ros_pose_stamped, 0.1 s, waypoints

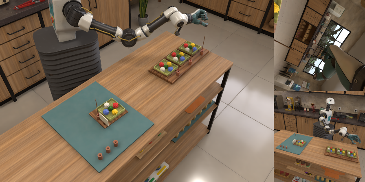R 788 -465 271, 80 -56 -20, 58 82 2, 29, tips 16 17 107, 16 78 107, 6 44 74, -10 41 66, -21 39 59. Base. Camera -205 -1579 1095, 29 64 -71, 91 -42 0
pose: {position: {x: 0.7879, y: -0.4653, z: 0.2715}, orientation: {x: 0.240, y: 0.737, z: -0.185, w: 0.604}}
gripper: {position: 0.0289}
thumb: {thumb_x: 0.0159, thumb_y: 0.0167, thumb_z: 0.1066}
index: {index_x: 0.0160, index_y: 0.0777, index_z: 0.1072}
middle: {middle_x: 0.0062, middle_y: 0.0436, middle_z: 0.0742}
ring: {ring_x: -0.0101, ring_y: 0.0406, ring_z: 0.0656}
little: {little_x: -0.0212, little_y: 0.0391, little_z: 0.0594}
base: {forward: 0.0000, left: 0.0000, turn_left: 0.000}

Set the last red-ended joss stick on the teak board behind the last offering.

finished: true
